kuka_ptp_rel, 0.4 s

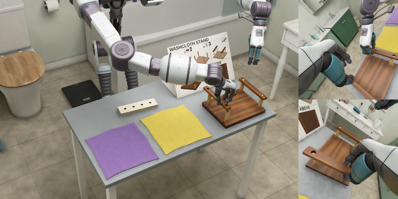R joints 87 -9 -83 55 94 -59 -43, 658 392 944, -2 0 -100, -17 99 0, 22, tips 21 33 154, 34 75 155, 9 76 154. L joints 109 94 -94 106 97 -54 -12, 575 570 1121, 0 0 -100, -93 37 0, 40, tips 21 -28 153, 34 -88 155, 9 -88 154. Torso joints 531. Base. Camera 1981 -495 2221, -72 26 -64, 32 95 2

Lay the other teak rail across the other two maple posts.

R: PTP_REL {A1 0.01, A2 -0.52, A3 -0.21, A4 -0.78, A5 0.18, A6 0.11, A7 -0.27}
R: GRIP(7.5)
R: SET_index({index_x -1.3, index_y -1.2, index_z 0.1})
R: SET_middle({middle_x -0.9, middle_y -1.6, middle_z -0.4})
L: PTP_REL {A1 -0.04, A2 0.07, A3 -0.07, A4 -0.18, A5 0.24, A6 0.09, A7 -0.32}
L: GRIP(39.8)
